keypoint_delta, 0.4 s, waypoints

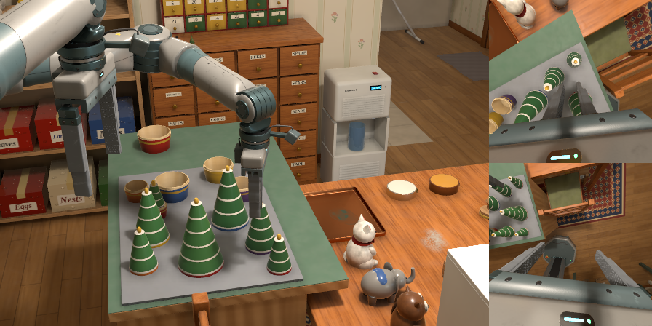R -240 468 885, 0 100 0, -14 0 -99, 128. L 5 788 1265, -1 100 0, -14 0 -99, 29. Base. Camera 947, -1 47 88, 100 3 0

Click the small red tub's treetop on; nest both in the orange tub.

R500500500500500500500500500 L549528470504501500504501500 B500500500
